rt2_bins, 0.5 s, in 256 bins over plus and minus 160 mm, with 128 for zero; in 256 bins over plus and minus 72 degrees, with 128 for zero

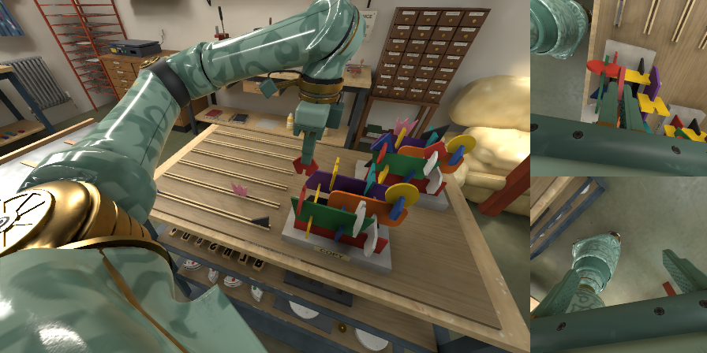R 354 -289 293, 0 0 -100, 0 -100 0, 110. L 419 248 277, 0 1 -100, 90 43 0, 5. Base. Head 46 41. Camera 118 61 521, 52 54 -66, 72 -69 0

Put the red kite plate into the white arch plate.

0 128 128 128 128 128 128 0 151 42 148 128 128 128 254 128 128 128 128 128
